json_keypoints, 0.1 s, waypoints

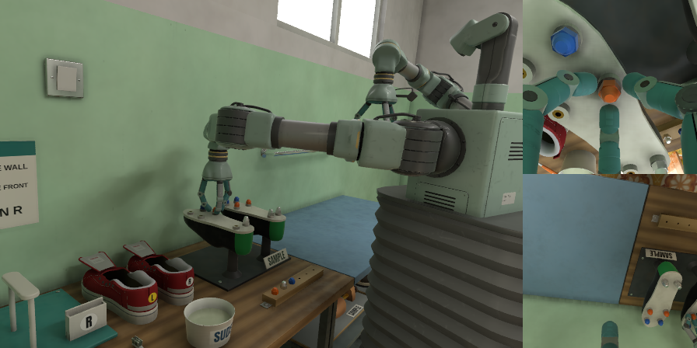R 379 -58 444, 0 0 -100, 0 100 0, 142, tips 0 -82 147, 71 41 147, -71 41 147. L 574 401 182, 0 0 -100, 33 -94 0, 25, tips 0 21 147, 18 -10 147, -17 -10 147. Base. Camera -407 834 483, 84 -51 -17, -50 -86 6
{"right": {"points": [379.0, -58.2, 563.8, 378.8, -139.5, 444.0, 378.8, 22.6, 443.6], "thumb": [0.0, -81.8, 146.7], "index": [70.7, 40.8, 146.7], "middle": [-70.7, 40.8, 146.7]}, "left": {"points": [574.2, 401.1, 301.8, 580.9, 380.3, 181.8, 566.2, 422.4, 181.9], "thumb": [0.0, 20.6, 146.8], "index": [17.8, -10.3, 146.8], "middle": [-16.9, -10.3, 146.5]}, "base": [0.0, 0.0, 0.000]}

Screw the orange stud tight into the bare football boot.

{"right": {"points": [379.1, -58.9, 563.8, 378.9, -140.0, 443.8, 378.9, 22.1, 443.7]}, "left": {"points": [574.6, 401.7, 302.2, 593.7, 389.4, 182.1, 553.9, 413.5, 182.3], "index": [18.6, -11.2, 147.0], "middle": [-16.9, -10.4, 146.6]}, "base": [-0.1, -0.2, 0.000]}
